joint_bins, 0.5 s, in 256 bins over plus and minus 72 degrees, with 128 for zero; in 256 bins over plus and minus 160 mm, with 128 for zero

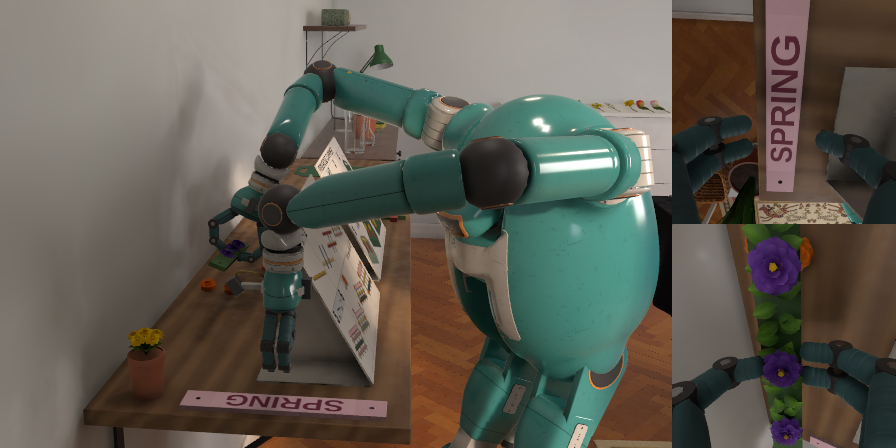R joints 103 82 -102 118 -112 56 96, 512 -299 112, 44 -5 -90, -79 47 -41, 27, tips 0 -24 129, 12 20 130, -12 21 130. L joints 102 44 -93 75 -79 74 -71, 562 127 81, 1 0 -100, -52 -86 0, 53, tips 0 36 134, 12 -35 134, -12 -35 134. Torso joints 467. Base. Camera 930 1099 582, -41 -87 -27, -91 42 1

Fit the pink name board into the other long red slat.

127 128 128 128 128 128 128 25 128 128 128 128 128 128 128 128 128 127 126 125 127 129 125 128 109 128 128 128 128 128 128 128 128 128 129 128 128 128
